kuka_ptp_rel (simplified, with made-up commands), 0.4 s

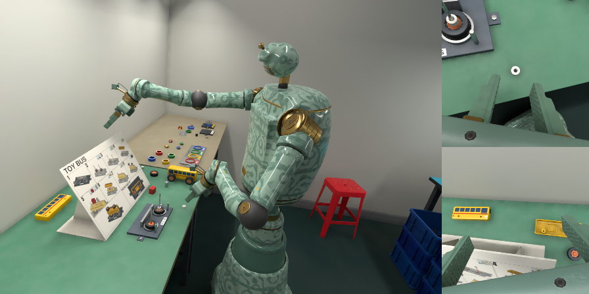R joints 83 13 -58 49 67 -80 -130, 749 -169 327, 64 3 -77, 4 -100 0, 110. L joints 39 32 -77 119 40 -82 -112, 372 33 73, 44 -35 -83, -63 -78 0, 38. Torso joints 395. Base. Camera 448 1027 720, -16 -91 -37, -98 13 12

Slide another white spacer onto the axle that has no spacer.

L: PTP_REL {A1 -0.10, A2 -0.71, A3 -0.31, A4 -1.49, A5 -0.74, A6 1.04, A7 -0.43}
